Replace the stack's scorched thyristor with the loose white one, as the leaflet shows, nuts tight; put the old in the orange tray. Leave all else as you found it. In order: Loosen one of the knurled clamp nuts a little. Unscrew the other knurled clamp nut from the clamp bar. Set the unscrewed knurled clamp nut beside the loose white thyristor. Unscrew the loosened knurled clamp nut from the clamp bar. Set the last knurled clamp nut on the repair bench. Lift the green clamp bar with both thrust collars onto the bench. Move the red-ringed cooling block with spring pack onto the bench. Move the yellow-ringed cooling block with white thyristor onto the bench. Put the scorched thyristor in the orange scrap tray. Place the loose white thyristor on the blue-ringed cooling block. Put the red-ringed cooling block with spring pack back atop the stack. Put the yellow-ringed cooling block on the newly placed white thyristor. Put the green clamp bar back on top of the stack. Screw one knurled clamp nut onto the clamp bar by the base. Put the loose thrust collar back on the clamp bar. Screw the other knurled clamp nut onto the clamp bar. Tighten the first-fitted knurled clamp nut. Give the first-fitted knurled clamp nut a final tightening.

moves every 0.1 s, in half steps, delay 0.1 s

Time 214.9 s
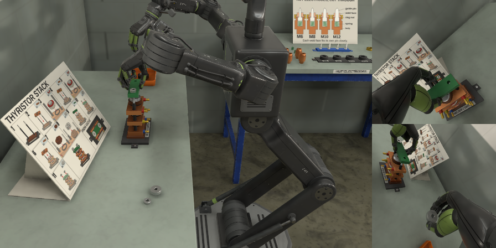C531 R457631624496600505421500439026t514525624i520567626m504565625r488559622l473561610e531603688 L457638554502600498600498500029t516475624i525431625m508431625r490457556l478459551e488580478

L503510497
L503516497
L503518497
L501518499
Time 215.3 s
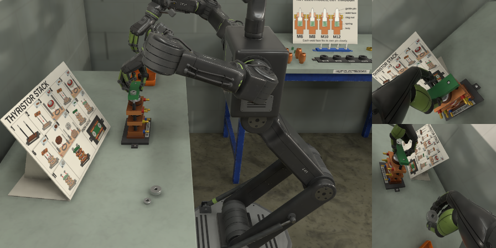C531 R457631624496600505421500439026t514525624i520567626m505565625r488559622l473561610e531603688 L457641554502600498600498500029t517475624i525431625m508431625r490457556l478459551e487582478

L504516499
Rt505529490 L504508499
hold
hold
